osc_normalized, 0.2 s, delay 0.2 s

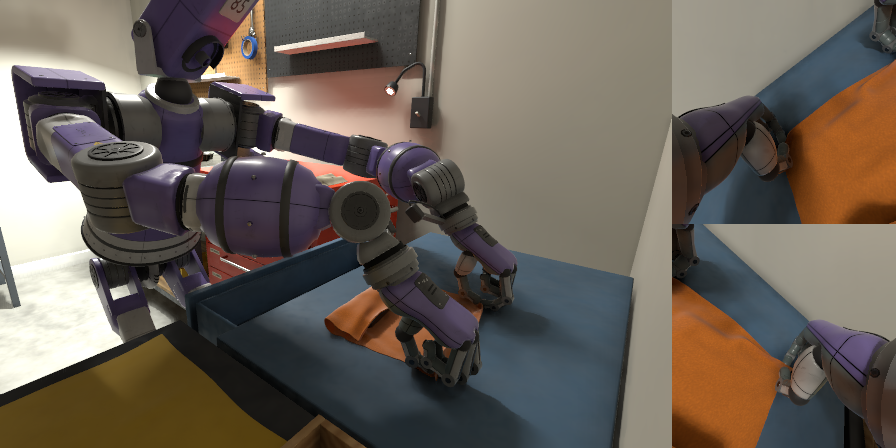R 724 -22 856, 0 0 -100, 98 18 0, 0, tips 18 38 106, 19 52 107, 7 44 69, -10 40 60. L 704 190 855, 1 0 -100, -100 -1 -1, 0, tips 18 -38 106, 20 -51 107, 7 -43 68, -10 -40 60. Base. Camera 865 -380 1156, -62 73 -28, 76 65 1

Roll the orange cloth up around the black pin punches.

[-0.038, 0.002, 0.043, 0.000, 0.000, 0.000, 1.00, 0.000, 0.000, 0.000, 0.000, 0.000, 0.000, 0.000, 0.000, -0.018, 0.000, 0.006, -0.011, -0.036, 0.002, 0.047, -0.008, 0.006, 0.002, 1.00, 0.000, 0.000, 0.000, 0.000, 0.000, 0.000, 0.000, 0.000, -0.012, 0.000, -0.002, -0.006, 0.000, 0.000, 0.000]
